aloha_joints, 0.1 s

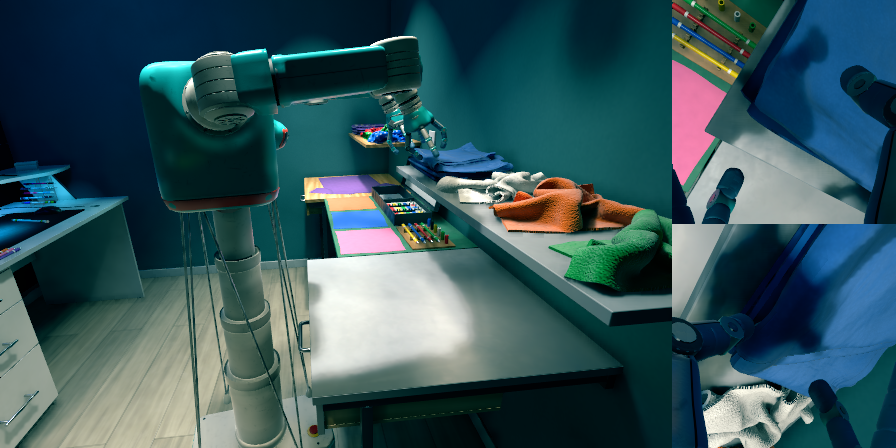R joints 95 23 -77 76 70 -83 91, 570 -17 1155, 46 -6 -89, 84 -28 46, 54, tips 0 -33 123, 96 0 109, 0 34 123, -96 0 109. L joints 82 50 -70 91 -110 74 44, 596 182 1153, 47 -6 -88, 84 -28 47, 90, tips 0 52 124, 96 0 108, 0 -51 124, -96 0 109. Torso joints 584. Base. Camera 82 -946 1298, 20 92 -33, 97 -22 -3
[1.433, 0.865, -1.218, 1.592, -1.918, 1.291, 0.762, 0.71, 0.000, 0.052, 0.124, 0.096, 0.000, 0.108, 0.000, -0.051, 0.124, -0.096, 0.000, 0.109, 1.655, 0.399, -1.351, 1.327, 1.216, -1.441, 1.591, 0.42, 0.000, -0.033, 0.123, 0.096, 0.000, 0.109, 0.000, 0.034, 0.123, -0.096, 0.000, 0.109, 0.584, 0.000, 0.000, 0.000]

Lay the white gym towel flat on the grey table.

[1.442, 0.916, -1.203, 1.682, -1.941, 1.288, 0.775, 0.84, 0.000, 0.060, 0.124, 0.096, 0.000, 0.108, 0.000, -0.059, 0.124, -0.096, 0.000, 0.108, 1.668, 0.458, -1.335, 1.439, 1.228, -1.480, 1.600, 0.42, 0.000, -0.034, 0.123, 0.096, 0.000, 0.109, 0.000, 0.034, 0.123, -0.095, 0.000, 0.109, 0.584, 0.000, 0.000, 0.000]
